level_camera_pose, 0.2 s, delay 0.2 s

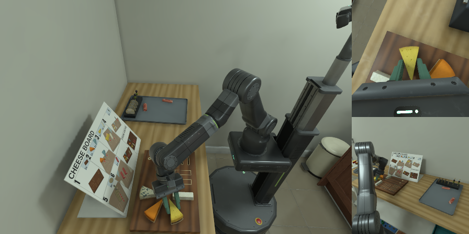R 5 726 340, 20 86 -46, -91 0 -41, 32. Base. Camera 782, 1 63 77, 100 -2 0
R501682335520586454409500459032 B500500500

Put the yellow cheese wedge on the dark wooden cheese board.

R501684335521586454409500459049
